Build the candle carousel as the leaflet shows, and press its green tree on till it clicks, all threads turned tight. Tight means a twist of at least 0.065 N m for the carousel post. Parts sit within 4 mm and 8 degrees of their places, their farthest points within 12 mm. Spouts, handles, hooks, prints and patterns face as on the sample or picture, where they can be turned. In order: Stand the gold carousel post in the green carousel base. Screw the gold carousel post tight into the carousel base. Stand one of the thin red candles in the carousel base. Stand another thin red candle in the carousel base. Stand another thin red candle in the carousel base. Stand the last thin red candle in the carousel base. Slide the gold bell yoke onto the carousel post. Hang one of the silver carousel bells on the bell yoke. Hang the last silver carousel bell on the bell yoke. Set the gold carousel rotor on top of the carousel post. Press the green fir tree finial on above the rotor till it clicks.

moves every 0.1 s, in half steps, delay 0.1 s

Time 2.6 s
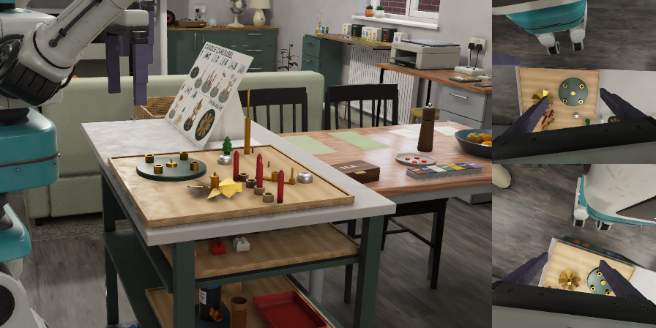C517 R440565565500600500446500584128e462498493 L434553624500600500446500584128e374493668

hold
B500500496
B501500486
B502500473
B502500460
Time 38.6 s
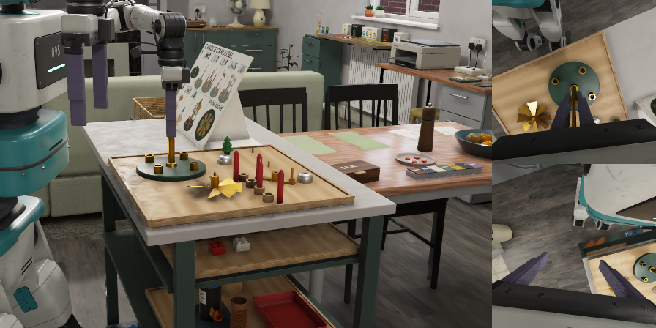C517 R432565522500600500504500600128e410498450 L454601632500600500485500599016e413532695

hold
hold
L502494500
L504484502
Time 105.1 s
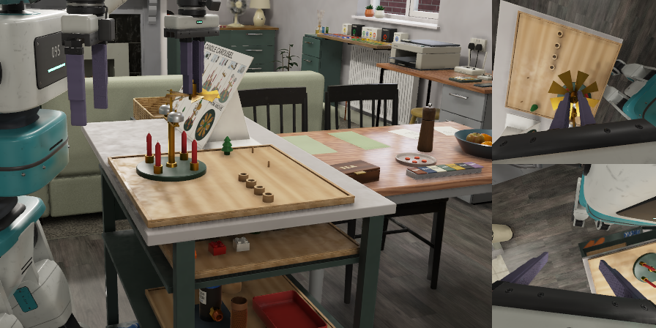C517 R432564522500600500504500600128e410498450 L468568614501600500432501426018e427506675

L447468568500488502500
L449488564502492502500
L462502547502494502500
L476510530
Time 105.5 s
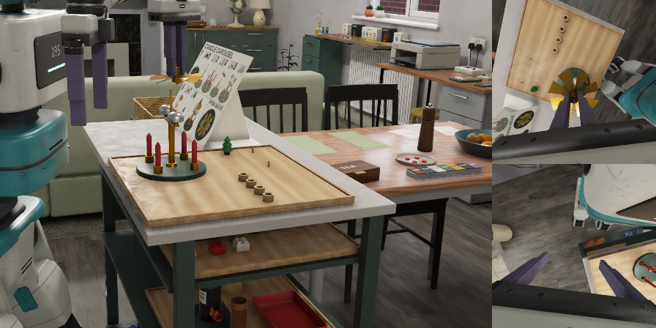C517 R432565522500600500504500600128e410498450 L457562628501600500439500421018e414510686

L489514517
L495510508
L498506502
hold
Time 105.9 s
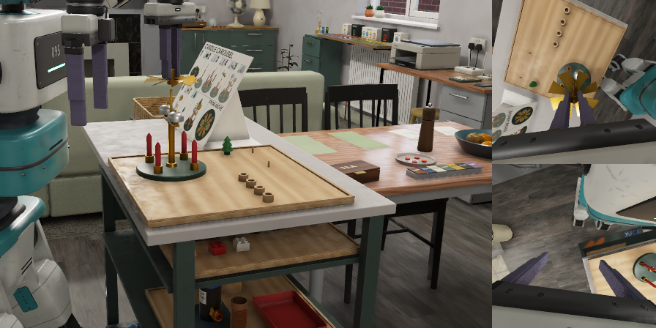C517 R432565522500600500504500600128e410498450 L454564632500600500439500421018e410514690

hold
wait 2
L502506500
L502514500500500498500
L500516500
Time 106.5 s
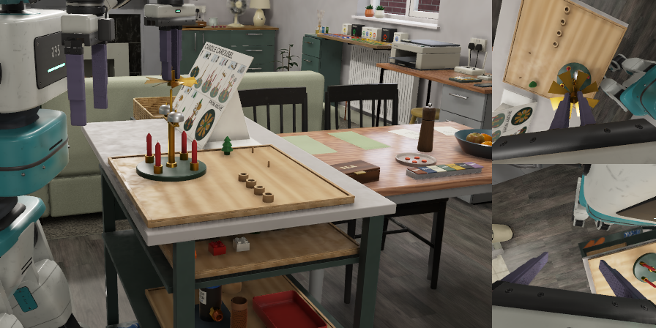C517 R432565522500600500504500600128e410498451 L455565632500600500439500421018e410514690

L500516500
L500520500
L500524500
L500522500
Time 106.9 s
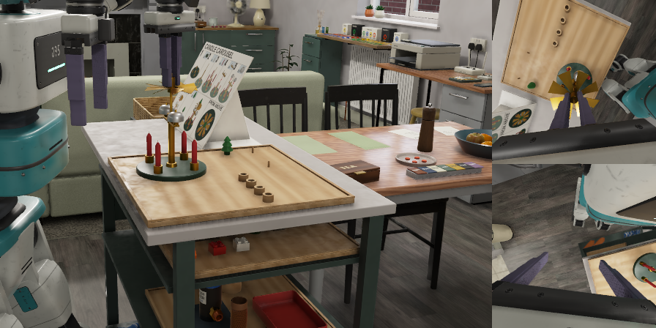C517 R432565522500600500504500600128e410498451 L454570632501600500439501421018e410516691

L500516500
L500508500
hold
hold
L500502500500500500511
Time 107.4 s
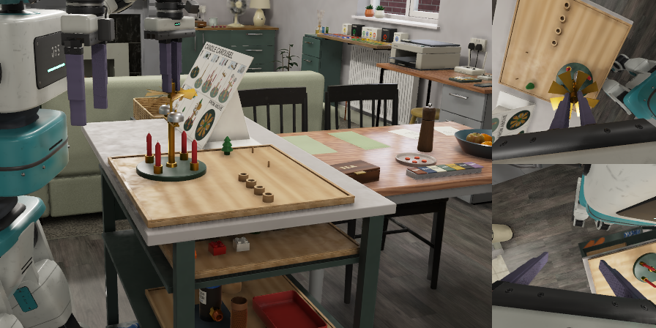C517 R432565522500600500504500600128e410498451 L455572632501600500439501421018e410518692

hold
hold
hold
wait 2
L500490500
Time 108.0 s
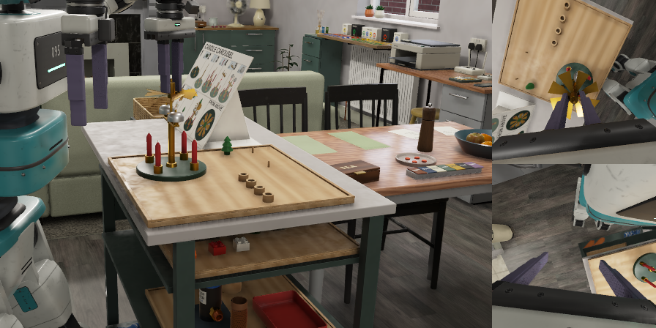C517 R432565522500600500504500600128e410498450 L455573632501600500439501421029e410518692

L500474500
L502452500e497478492
L502434502e495470488
L507436511e499476490
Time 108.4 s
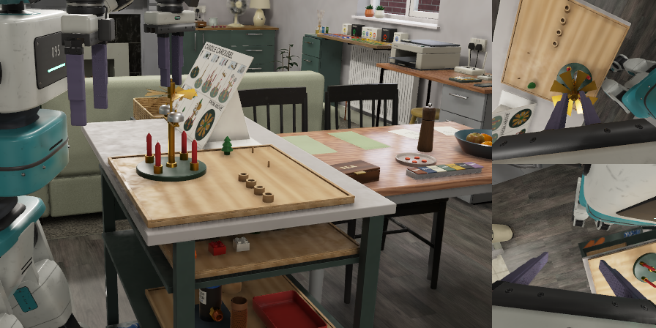C517 R432565522500600500504500600128e410498451 L455567632501600500439501421029e410515691

L518454523e500488494
L531486539
L544516554
L551540562500498500515
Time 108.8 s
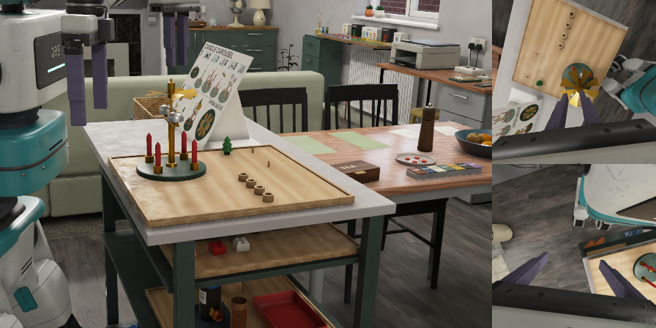C517 R432565522500600500504500600128e410498451 L459557636501600500439501421029e410513690

L553556564
L553564562500498500500
L551568562
L550572560502498500500e504522506
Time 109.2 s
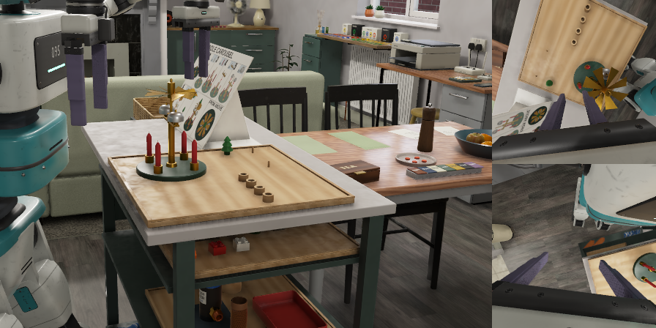C517 R432565522500600500504500600128e410498450 L470568650500600499440499420044e411520692

L548576558502498498500e506520504
L546578554500498498500e508518503
L542580549500498498500e512520501
L539580545
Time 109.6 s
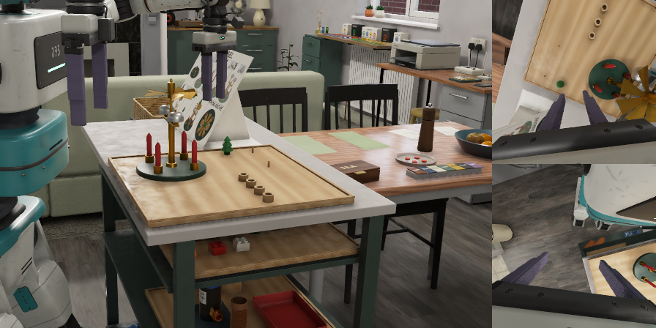C517 R432564522500600500504500600128e410498450 L481585663500600499441499419044e412525693

L533580539502498498500
L524568528e514530501
L515550515
L507532509
